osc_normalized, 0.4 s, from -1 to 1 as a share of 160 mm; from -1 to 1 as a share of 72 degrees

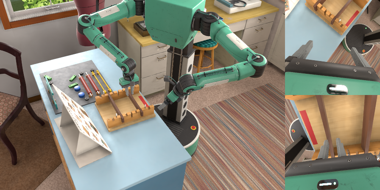R 492 -47 113, -1 1 -100, 85 -53 -1, 22. L 562 246 236, -2 -53 -85, -100 4 1, 110. Base. Camera 1602 760 1267, -64 -41 -65, -54 84 0

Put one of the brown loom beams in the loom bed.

[-0.067, -0.553, 0.069, 0.001, -0.002, 0.007, 0.31, -0.001, -0.002, 0.001, 0.000, 0.000, 0.000, -1.00, 0.000, 0.000, 0.000]
